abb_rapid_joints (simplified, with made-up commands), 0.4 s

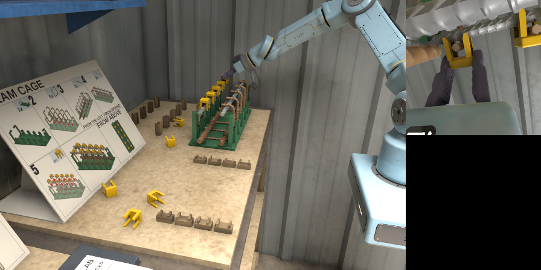R joints 72 54 48 89 22 12 -77, 628 -397 168, 82 1 -57, 1 100 4, 25. Torso joints 544. Base. Camera 376 880 468, 24 -89 -39, -97 -26 0
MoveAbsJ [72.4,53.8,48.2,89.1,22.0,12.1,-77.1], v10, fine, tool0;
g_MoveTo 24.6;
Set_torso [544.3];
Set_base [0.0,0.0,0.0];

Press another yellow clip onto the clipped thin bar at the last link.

MoveAbsJ [72.6,56.0,48.8,89.2,21.7,10.2,-77.6], v40, fine, tool0;
g_MoveTo 0.0;
